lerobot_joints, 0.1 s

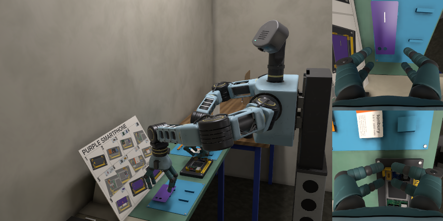R joints 79 15 -100 102 -111 95 91, 403 -38 836, 14 -26 -96, -99 1 -15, 12, tips 19 -14 109, 19 14 109, -19 14 109, -19 -14 109. L joints 106 74 -120 111 -91 75 -142, 428 342 873, 0 0 -100, -100 -4 0, 63, tips 19 40 131, 19 -40 131, -19 -40 131, -19 40 131. Torso joints 673. Base. Camera -43 1345 1512, 38 -88 -29, -92 -39 -4
{"right_j1.pos": 79.4, "right_j2.pos": 15.0, "right_j3.pos": -99.9, "right_j4.pos": 102.0, "right_j5.pos": -111.3, "right_j6.pos": 94.9, "right_j7.pos": 91.4, "right_grip.pos": 10, "right_thumb_x.pos": 18.5, "right_thumb_y.pos": -14.0, "right_thumb_z.pos": 109.2, "right_index_x.pos": 18.6, "right_index_y.pos": 14.0, "right_index_z.pos": 109.0, "right_middle_x.pos": -18.6, "right_middle_y.pos": 14.2, "right_middle_z.pos": 109.1, "right_ring_x.pos": -18.6, "right_ring_y.pos": -14.2, "right_ring_z.pos": 109.3, "left_j1.pos": 105.9, "left_j2.pos": 73.7, "left_j3.pos": -119.8, "left_j4.pos": 111.0, "left_j5.pos": -91.2, "left_j6.pos": 74.5, "left_j7.pos": -141.6, "left_grip.pos": 57, "left_thumb_x.pos": 18.6, "left_thumb_y.pos": 40.1, "left_thumb_z.pos": 130.9, "left_index_x.pos": 18.6, "left_index_y.pos": -39.5, "left_index_z.pos": 131.1, "left_middle_x.pos": -18.6, "left_middle_y.pos": -39.6, "left_middle_z.pos": 131.1, "left_ring_x.pos": -18.6, "left_ring_y.pos": 39.8, "left_ring_z.pos": 131.1, "t1.pos": 672.8, "forward.pos": 0.0, "left.pos": 0.0, "turn_left.pos": 0.0}

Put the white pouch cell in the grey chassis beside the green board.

{"right_j1.pos": 80.3, "right_j2.pos": 26.8, "right_j3.pos": -96.6, "right_j4.pos": 106.9, "right_j5.pos": -108.1, "right_j6.pos": 90.5, "right_j7.pos": 83.3, "right_grip.pos": 23, "right_thumb_x.pos": 18.5, "right_thumb_y.pos": -24.5, "right_thumb_z.pos": 111.2, "right_index_x.pos": 18.6, "right_index_y.pos": 24.5, "right_index_z.pos": 111.0, "right_middle_x.pos": -18.6, "right_middle_y.pos": 24.2, "right_middle_z.pos": 111.1, "right_ring_x.pos": -18.6, "right_ring_y.pos": -24.2, "right_ring_z.pos": 111.3, "left_j1.pos": 105.9, "left_j2.pos": 73.6, "left_j3.pos": -119.8, "left_j4.pos": 111.1, "left_j5.pos": -91.2, "left_j6.pos": 74.6, "left_j7.pos": -141.4, "left_grip.pos": 57, "left_thumb_x.pos": 18.6, "left_thumb_y.pos": 39.5, "left_thumb_z.pos": 130.9, "left_index_x.pos": 18.6, "left_index_y.pos": -39.1, "left_index_z.pos": 131.1, "left_middle_x.pos": -18.6, "left_middle_y.pos": -39.2, "left_middle_z.pos": 131.0, "left_ring_x.pos": -18.6, "left_ring_y.pos": 39.4, "left_ring_z.pos": 131.0, "t1.pos": 672.8, "forward.pos": -0.1, "left.pos": 0.1, "turn_left.pos": 0.0}
